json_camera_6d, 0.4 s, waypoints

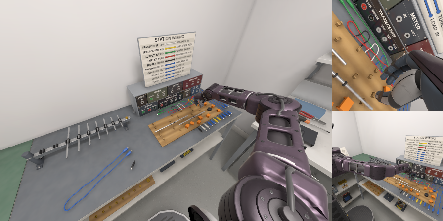R 223 -39 752, 25 60 76, -53 -57 63, 19, tips 13 24 104, 20 55 105, 5 55 105, -8 34 55, -18 33 50. Base. Head -28 42. Camera 1464, -1 -74 -67
{"arm": {"position": [0.223, -0.039, 0.752], "rotation": [-0.808, 0.561, -0.177, -0.532, -0.568, 0.628], "gripper": 0.019, "thumb": [0.013, 0.024, 0.104], "index": [0.020, 0.055, 0.105], "middle": [0.005, 0.055, 0.105], "ring": [-0.008, 0.034, 0.055], "little": [-0.018, 0.033, 0.050]}, "base": [0.000, 0.000, 0.000], "head": [-0.490, 0.734]}

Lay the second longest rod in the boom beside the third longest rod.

{"arm": {"position": [0.219, -0.039, 0.754], "rotation": [-0.808, 0.562, -0.177, -0.532, -0.568, 0.628], "gripper": 0.019, "thumb": [0.012, 0.024, 0.105], "index": [0.020, 0.056, 0.105], "middle": [0.005, 0.054, 0.105], "ring": [-0.008, 0.034, 0.055], "little": [-0.018, 0.033, 0.048]}, "base": [0.001, 0.001, 0.000], "head": [-0.487, 0.734]}
